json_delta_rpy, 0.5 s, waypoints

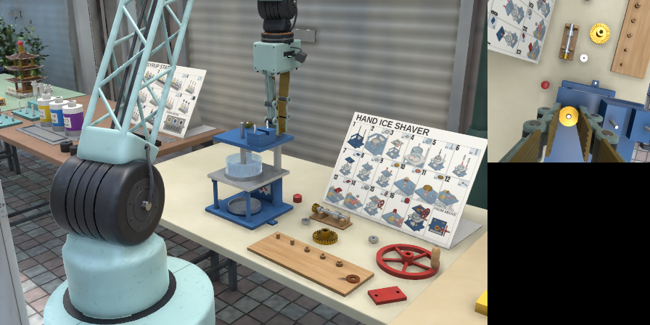R 245 -698 267, 0 0 -100, -6 100 0, 28. Base. Camera -679 415 686, 65 -68 -35, -73 -68 -3

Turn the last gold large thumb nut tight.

{"arm": {"position": {"x": 0.0, "y": 0.0, "z": -0.1}, "rotation": {"roll": 0.0, "pitch": 0.0, "yaw": -47.3}, "grip": 0.11}, "base": {"forward": -0.2, "left": 0.0, "turn_left": 0.0}}
